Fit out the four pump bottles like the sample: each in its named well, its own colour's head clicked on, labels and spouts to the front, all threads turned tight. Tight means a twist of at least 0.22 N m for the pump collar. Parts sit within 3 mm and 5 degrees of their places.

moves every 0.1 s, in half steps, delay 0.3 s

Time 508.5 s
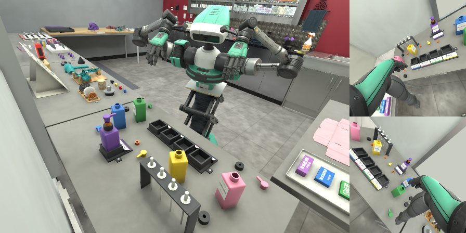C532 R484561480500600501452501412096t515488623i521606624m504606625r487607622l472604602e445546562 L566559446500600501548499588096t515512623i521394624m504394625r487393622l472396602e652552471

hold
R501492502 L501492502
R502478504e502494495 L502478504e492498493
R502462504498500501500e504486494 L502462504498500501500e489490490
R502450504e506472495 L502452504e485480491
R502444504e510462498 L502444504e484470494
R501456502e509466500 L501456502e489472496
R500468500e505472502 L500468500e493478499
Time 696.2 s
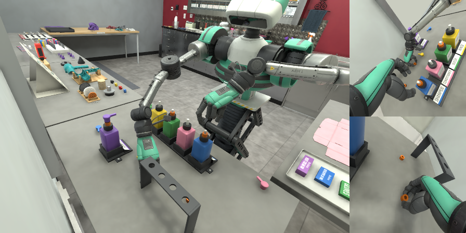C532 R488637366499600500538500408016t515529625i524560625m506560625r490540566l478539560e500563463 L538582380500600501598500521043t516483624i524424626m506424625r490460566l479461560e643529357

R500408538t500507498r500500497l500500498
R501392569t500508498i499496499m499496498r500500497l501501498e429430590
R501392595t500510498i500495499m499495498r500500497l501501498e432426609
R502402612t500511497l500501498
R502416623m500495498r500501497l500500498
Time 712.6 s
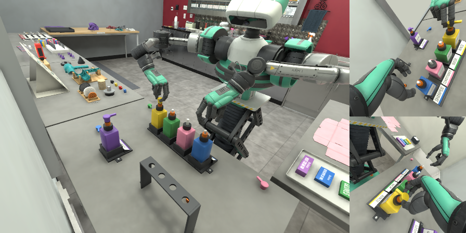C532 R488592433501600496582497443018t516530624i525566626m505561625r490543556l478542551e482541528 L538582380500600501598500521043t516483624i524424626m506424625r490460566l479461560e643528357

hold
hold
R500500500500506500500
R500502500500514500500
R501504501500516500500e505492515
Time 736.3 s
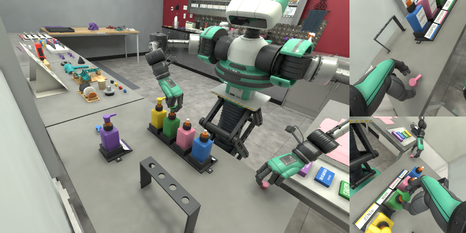C532 R504594416496599511578510439018t515529623i525563627m506562625r490543556l478542551e479542506 L597629354497600500598503521049t514485625i523421625m507421626r490460566l479461559e691544390

R499500501500508500500
Rt503515496i498491497
Rt503517495i498490497m500493498
Rt504519494i497489496m500492497
hold
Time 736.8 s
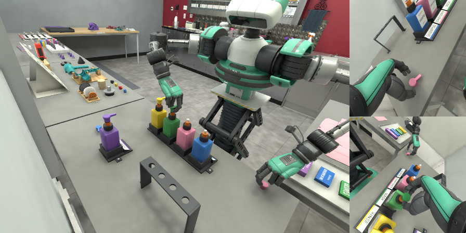C532 R504594416497599511572510431018t514529623i525562626m506562625r490543556l478542551e479542508 L597629354497600500598503521049t514485625i523421625m507421626r490460566l479461559e691544390

Rt504513496i497492497m500494498
Rt504515496i498491498
Rt504517495i498490497m500493498
Rt503513496i498492498m500494498 L500500500t501494500i500503500m500503500
Rt501504499i499497499m500498499 L499504499499500499500t501492500i500505500m500505500
R501500501t500499500i499501500m500501500 L499512499m500506500
Rt500499500i499501500 L499516499497500500500t500494500i500505500m500506500
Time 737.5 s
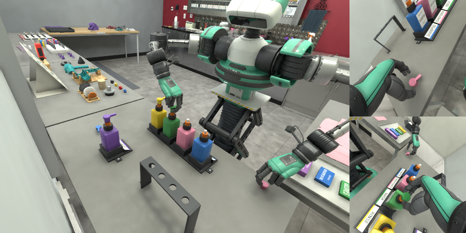C532 R504594416497599511572510431018t514530623i526563627m506563626r490543556l478542551e479542508 L597629354497600500598503521049t514485625i523421625m507421626r490460566l479461559e691544390

Rt500498500i500502500m500502500 L499518499t500495500i500505500m500506500
R500496500t500498500i500502500m500502500 L500516500t500495500i500505500m500506500
R500492500t500494500i500507499m500507500r500499501l500499501 L500512500t500495500i500505500m500506500
R500486500t501490501i499511499m500510500r500499502 L500506500t500495500i500505500m500506500
R500478500t501493501i499509499r500499505l501498505 Lt500495500i500505500m500506500
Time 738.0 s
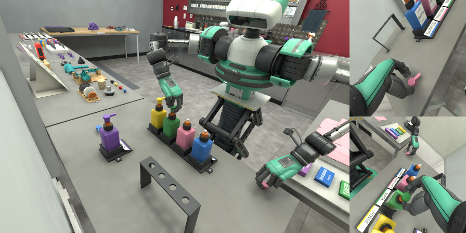C532 R504594416497599511572510431022t514528623i525565627m506564626r490543556l478542551e479542508 L597631354497600499598503521033t515476625i523427625m507428626r490460566l479461559e689544388

R500472500i499504500r500499504l501499504 L501502501t500498499i500501500m500501499
R500472500i499500500r500499506l501498504 Lt500492497i500502499m500503498r500500499
R501478501r500499505l500500504e500484503 Lt501487496i499504499m499505498r500500497l500500498
R500484500r500499504 Lt501484495i499507498m499508497
R500492500l500500502 Lt501485496r500500497l501500497
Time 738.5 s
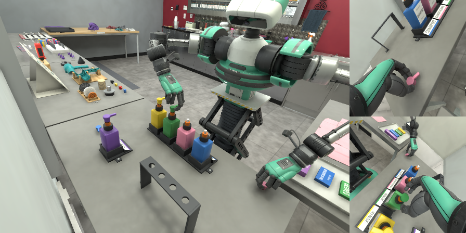C532 R504590416497599511572510431041t514519624i524575626m506575626r490542559l478540554e479541508 L597633354497600499598503521022t515472625i524434626m507435626r490460566l479461559e689544387

R500496500r500500501l500500501 Lr500500497
Lr500500497l501500498
Lr500500497l500500498
R497498500500504500500t501498500i500502500m501502500 L500494500
R476494502500518503500t501496500i500504500m501504500 L496468502500502500500r500499497l500500498
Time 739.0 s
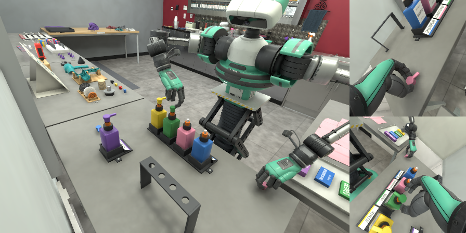C532 R504586416497599511572510431042t514519624i524575626m506575626r490540565l478539559e479538508 L597634354497600499598503521020t515470624i524434625m506435625r490460561l479461556e689544387

R448490506497536506500t500496500 L487438507500506500500
R411502513493560507500 L461408524500518500500l500499498e502502507
R380516516490580507500 L432392540501532499500e487506482
R363530517492592506500 L408394554501542499500r499499499e465502447
R359538515492596506500 L397406560501548499500e440494424
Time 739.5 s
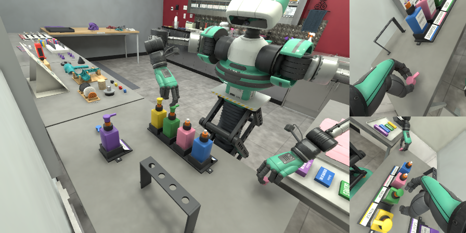C532 R497585416496599511557511419049t515515624i524578626m507579626r490540566l478539559e479538512 L595625355497600499598503518020t515470624i524434625m506435625r491460558l479460553e690543389

R358546514493598507500 L389420563501550499500r500499499l500499499
R358550514492598509500 L384424564500552500500
R359556515492598506500 L383432569500554500500
R360564517490598505500 L380438571501556501500r499498499
R362572515490596505500e493520452 L376446573503556500500e344460435
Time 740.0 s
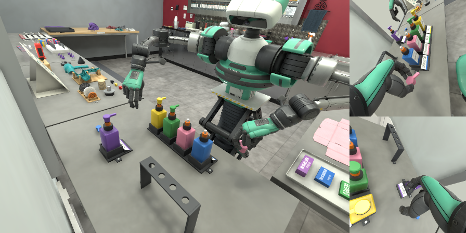C532 R461594421498600506476506403050t515514624i524579626m507579626r490540566l478539559e481539525 L569600370498600501597502477020t515470624i524434625m506435625r490459557l478459552e678542375

R366582514493592504500 L373454573501556501500e330462458
R379590512494582503500 L375468572501556501500e331478478
R401596511496568502500 L383486569501554501500e337494498
R439584509497544503500 L415508549501540501500
R472556501497522503500 L451522528500522503500
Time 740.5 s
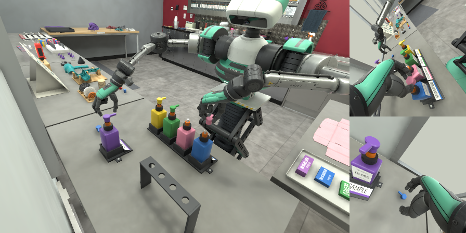C532 R425612425498600501411499455050t515514624i524579626m507579626r490540566l478539559e480544516 L536585389499600502573502432020t515470624i524434625m506435625r490457556l478459551e640533356

R494530500500508503500 L485522513500508503500
hold
hold
hold
R499502501
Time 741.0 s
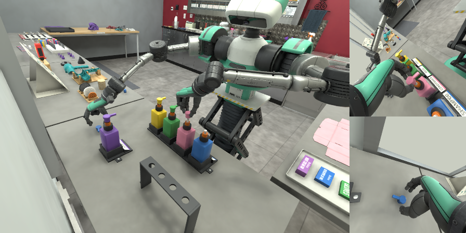C532 R414628426497600499402497481050t515514624i524579626m507579626r490540566l478539559e481553502 L520587399499600504553504416020t515470624i524434625m506435625r490457556l478459551e613534357

hold
hold
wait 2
L501504499501500501500
L501508496500498503500
L501510496
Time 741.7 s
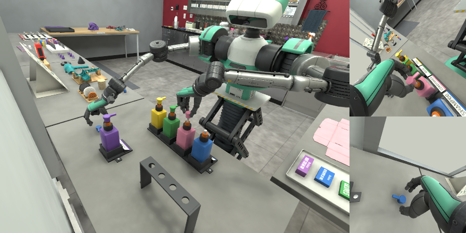C532 R414628426497600499402497481050t515514624i524579626m507579626r490540566l478539559e481553501 L521587399499600504554504416020t515470624i524434625m506435625r490457556l478459551e613534357

L501510499
L501508501
L501506501t500486496i499508498
hold
L500502500
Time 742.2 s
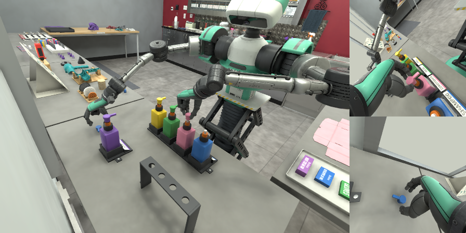C532 R414628426497600500402497481050t515514624i524579626m507579626r490540566l478539559e481553501 L521589398497600504554505416020t515470624i524434625m506435625r490457556l478459551e614535356

hold
hold
hold
L500504500500498500500t502479493i498511497m500510496r500500501
L500508500501496501500t503473490i498514496m500513495
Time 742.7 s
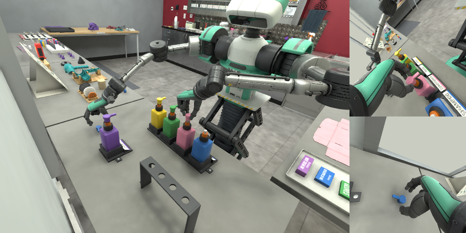C532 R414628426497600499402497481050t515514624i524579626m507579626r490540566l478539559e481553501 L521590398497600504554505416020t515470624i524434625m506435625r490457556l478459551e614536356

L500510500
L500512500r500500499
L500514500i498514495
L500514500500500497500
hold
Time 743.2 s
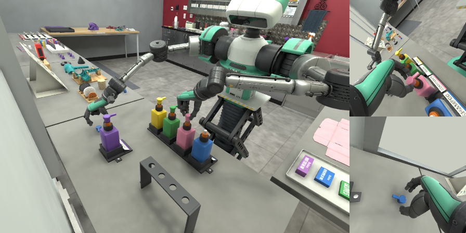C532 R414628426497600499402497481050t515514624i524579626m507579626r490540566l478539559e481553501 L521590398496600504556506417019t515469624i523434625m506436625r490457556l478459551e615536356

hold
L503512500
L503514500t505463483i497519494m499517493
L501520499t506459479i497521492m499519491
L501524499m499520491
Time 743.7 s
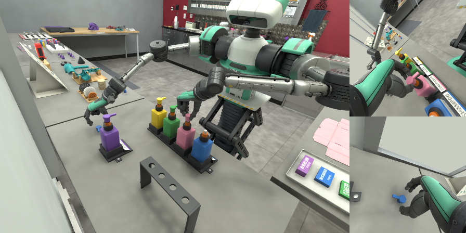C532 R414628426497600499402497481050t515514624i524579626m507579626r490540566l478539559e481553501 L521591398497600504556505417019t515469624i523435625m506436625r490457556l478459551e614536356

L501528499i498522492
L501530499i498521492m501520490
L500530500t506460479
L499524499i497521493
hold
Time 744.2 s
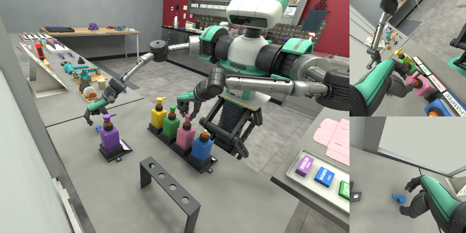C532 R414628426497600499402497481050t515514624i524579626m507579626r490540566l478539559e481553501 L521592398496600504556506417017t515468624i523434625m504437625r490457556l478459551e614537356

L503524500
hold
hold
hold
L504514501t503465483i496518494m497517492
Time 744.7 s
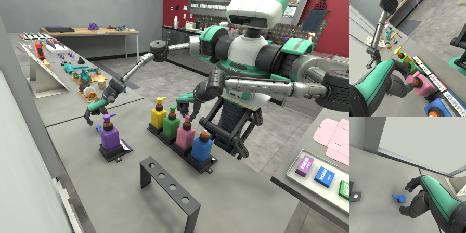C532 R414628426497600499402497481050t515514624i524579626m507579626r490540566l478539559e481553501 L520592398496600504556506418018t517468624i526434625m508437624r490457556l478459551e614537356

L503504503t502469487i496515495m497514494
L503500503t502473489i496514496m498513495e500492500
L501496501t502475490i497513496m499512495
Lt502477492i497512497m500511496
Lt502478492
Lt501479493i498511497m500510496
hold
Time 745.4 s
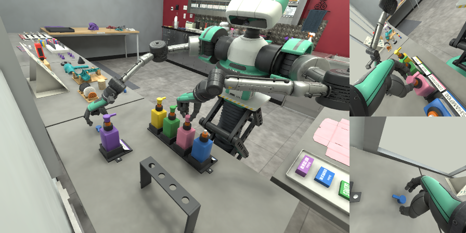C532 R414628426497600500402497481050t515514624i524579626m507579626r490540566l478539559e481553502 L521592398498600504556505417018t516468624i525433625m506436625r490457556l478459551e614536356

Lt501480493
hold
Li498510497m500509496
Lt501481493
hold
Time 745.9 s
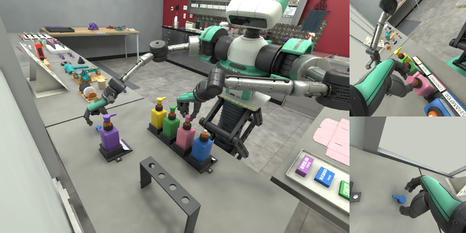C532 R414628426497600499402497481050t515514624i524579626m507579626r490540566l478539559e481553502 L521592398498600504556505417019t516468624i525433625m506436625r490457556l478459551e614536356

hold
L501500501
L501502501
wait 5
Lt500481494
R500502500t500506500i500495500m500495500 Lt500489497i499506499m500506498
R499508501m500494500 Lt500498500i500501500m500501500
R500514503t500506500i500494500m500494500 Lt500501500i500499500m500499500
R500520503t500505500i500494500m500494500 Lt500501500i500498500m500498500
R501522501t500504500i500494500m500494500 L500500500t500502500i500498500m500498500
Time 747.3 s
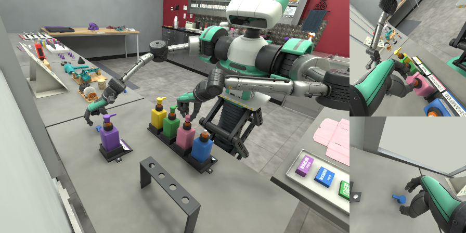C532 R414629426497600499402497481044t515517624i524576626m507576626r490540566l478539559e481553501 L521592398497600504556505417020t515469624i524433625m506436625r490457556l478459551e614536356

R500518500t500504500i500494500m500494500 L500498500t500502500i500498500m500497500
R500510500t500504500i500494500m500494500 L500492500t500508500i500493500m500492500r500501502l500501501
R500506500t500505500i500494500m500494500 L500482500t500509500i499493500m501492500r500501504l500501503
Rt500505500i500494500m500494500 L501476501i499497500r500503505l501503504
Rt500501499i500498499m500498499 L501472501r500501506l501501505
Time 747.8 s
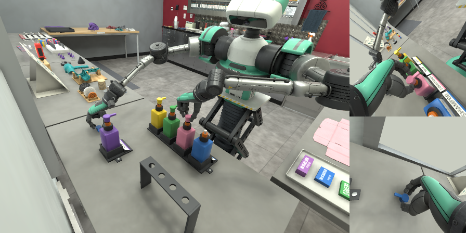C532 R413634426497600500402497481028t515524625i524567626m507567626r490540566l478539559e481555500 L521592398498600504556505417026t515472624i525429625m505432625r490457556l478459551e614536356

Rt501507498i499496498m499497498r500500499 L500474500r500500504
Rt501513496i499495498m499495497r500500497l501500497 L500478500t500501500r500499503l500500502
Rt501516496i499493498m499494497 L500486500r500500502l500500502
Rr500500497 L500492500
Rm500494498r500500497l501501498 L500498500r500500502l501500502
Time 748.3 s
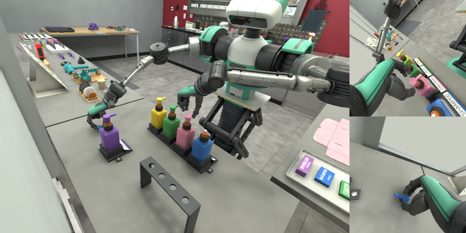C532 R414634426497600499402497481022t515526624i524563625m506563625r490540565l478539559e481556500 L521586398497600504556505417040t515480624i524425625m506425625r490459563l479461557e615534356

Rl501501498 Lr500501501
Rr500500497l500500498
R503490500500498500500l500500498 L497496489
R507464498500496500500r500501497l500500498 L489490459
R522434491500490500500 L479484423499500499500e489494503
R556412479500476500500l500501498 L468480382496500499500e472494506
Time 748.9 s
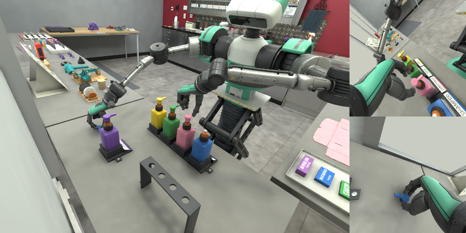C532 R414634426497600500402497481021t515527624i524563625m506563625r491540560l479540554e481556500 L521584398497600504556505417041t515481624i524425625m506425625r490460566l479461560e615534356

R587410469500462500500r499501499e493454551 L460478358496498499500e454498508
R602420464501454499500e496460545 L460486358497498497500e438504519
R608430461501450499500e498468534 L465496371497500497500e427504525
R616436458501446499500r500501499l500501499 L475510405
R622440455501442499500 L484520441
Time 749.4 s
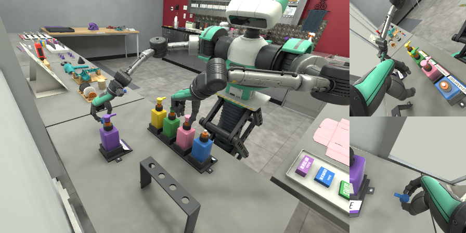C532 R424617422496600499406496465021t515527624i524563625m506563625r490541557l479541552e480548509 L514581375498600503556503418041t515481624i524425625m506425625r490460566l479461560e609533358

R626442454501442499500 L492514473
R630448452501442499500e500480494 L498504493
R633450452500440497500e500478483
R633454452500440497500e499482472
R632458451500440497500e499486460
